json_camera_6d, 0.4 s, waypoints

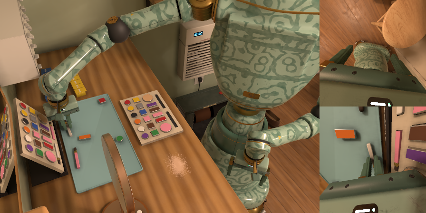R -349 72 1105, -1 71 70, -89 32 -33, 9. L 324 267 1109, -1 71 70, -93 -26 25, 110. Base. Camera 1651, 1 -71 -70
{"right": {"position": [-0.349, 0.072, 1.105], "rotation": [0.464, 0.625, -0.628, -0.886, 0.323, -0.334], "gripper": 0.009}, "left": {"position": [0.324, 0.267, 1.109], "rotation": [-0.361, 0.652, -0.667, -0.933, -0.258, 0.252], "gripper": 0.110}, "base": [0.000, 0.000, 0.000]}

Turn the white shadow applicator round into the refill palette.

{"right": {"position": [-0.339, 0.060, 1.095], "rotation": [0.540, 0.595, -0.595, -0.842, 0.377, -0.387], "gripper": 0.006}, "left": {"position": [0.323, 0.266, 1.109], "rotation": [-0.361, 0.652, -0.667, -0.933, -0.258, 0.252], "gripper": 0.110}, "base": [0.000, 0.000, 0.000]}
